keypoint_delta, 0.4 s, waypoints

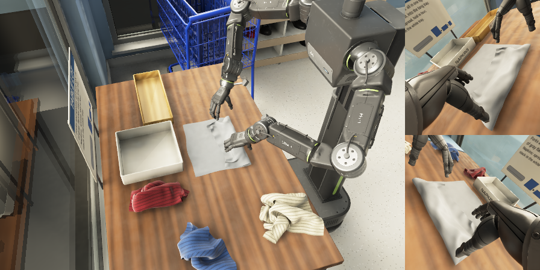R 61 1022 1068, 15 98 -12, -74 3 -67, 78, tips 13 -6 104, 18 85 106, 3 84 106, -10 85 102, -24 84 88. L 114 1021 868, 7 98 18, 97 -3 -23, 78, tips 12 6 105, 18 -85 106, 3 -85 105, -11 -85 102, -23 -85 88. Base. Camera 1906, -2 74 68, 100 3 0

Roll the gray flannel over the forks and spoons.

R530520481499502433456495514t500500500m500500500r500500500l500500500 L521521521466499560475494470t500500500i500500500m500500500r500500500l500500500 B500500500
